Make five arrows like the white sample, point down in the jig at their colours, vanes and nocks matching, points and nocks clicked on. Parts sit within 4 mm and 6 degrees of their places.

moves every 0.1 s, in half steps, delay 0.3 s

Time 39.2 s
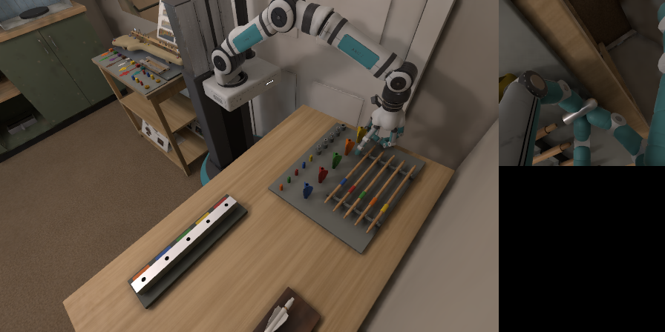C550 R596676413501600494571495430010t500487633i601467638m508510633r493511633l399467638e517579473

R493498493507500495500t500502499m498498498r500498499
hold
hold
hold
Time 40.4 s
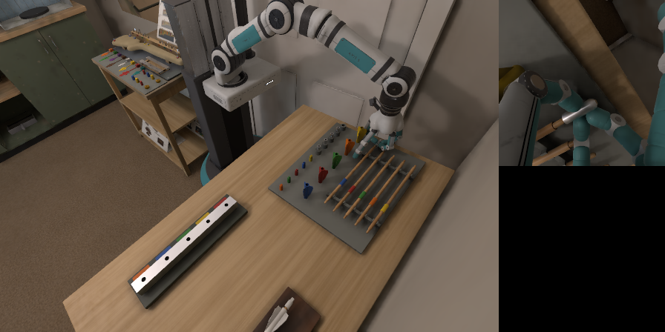C550 R594676410504600499571496430010t500487633i601467638m507511632r492511633l399467638e515580470

R494496498
R496498496
R497498497503500500500
hold
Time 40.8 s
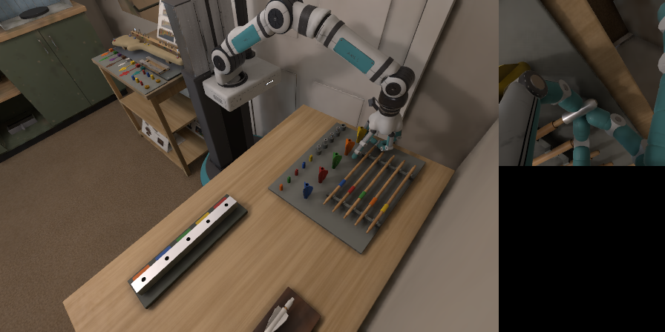C550 R593676410504600499571496430010t500487633i601467638m507511632r492511633l399467638e515579470

R497498500500500500500
R497498500
hold
R500498503t500503498m500497498r500499500
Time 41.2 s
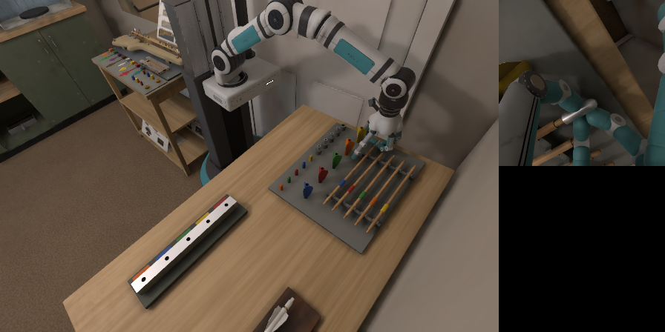C550 R593676409504600500571497430010t500487633i601467638m507511632r492510633l399467638e515580470

R503498505
R508494512
R512488516
R512472519
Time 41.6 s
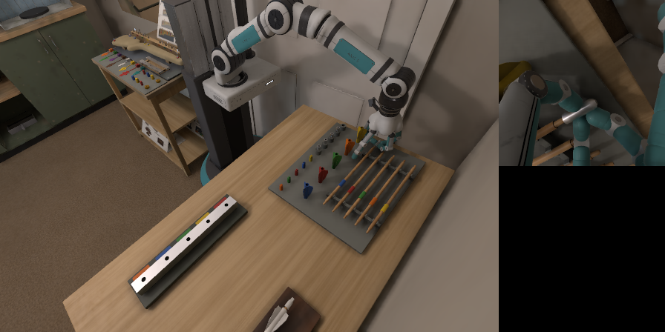C550 R593676410504600499571497430010t500487633i601467638m508510632r492511633l399467638e515580470

R508458521
R495440527503496503500
R478430537505494507500
R452432545508494512500
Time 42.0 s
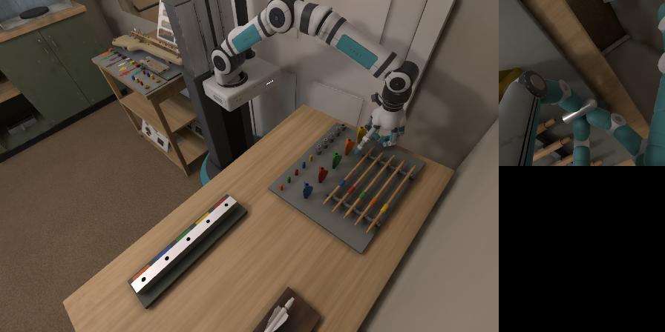C550 R596671414504600499571497430010t500487633i601467638m508510632r492511633l399467638e515578472

R425444551512496516500
R404464548514498518500
R389484543514500518500
R380502538511502512500
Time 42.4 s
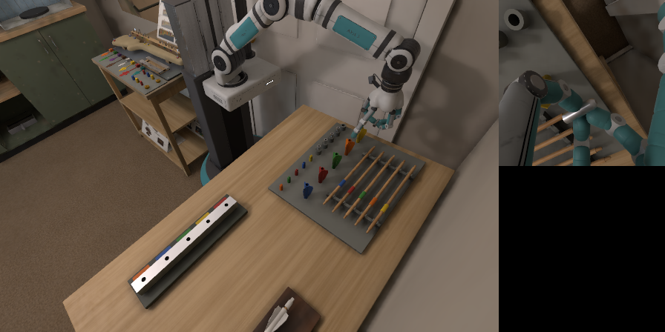C550 R587657423496600505574506433010t500487633i601467638m508510632r492511633l399467638e509569478

R377514536506504505500
R379526534500504500500m500498500r501498499
R384538534493504493500
R397548532488504489500
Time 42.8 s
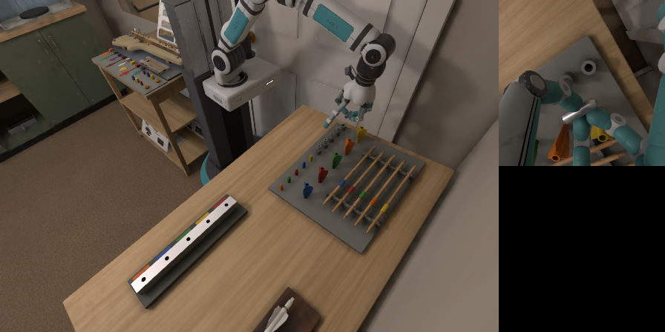C550 R562657432488599512572516433010t500487633i601467638m508510632r492511633l399467638e496557484

R412554526485502487500
R437558519488500489500
R460556512491502492500
R482550505
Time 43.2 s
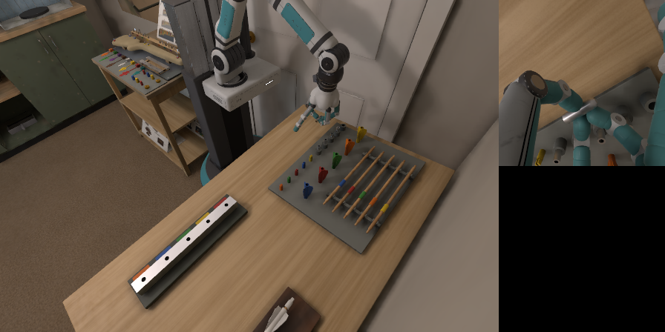C550 R541667438496600504572505430010t500487633i601467638m508510633r492511633l399467638e481548493

R493538502499500499500
R497524500
R497512500r500499499
Rt500501499m500499499
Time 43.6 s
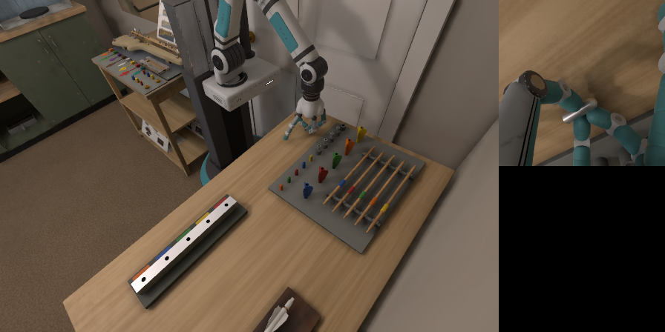C550 R536678440500600500571500430010t500487633i601467638m508510633r492511633l399467638e481548493

Rt500499500m500501500r500501500
hold
R499502501t500499500m501501500r499501500
Rt500499500m501501500r499501500
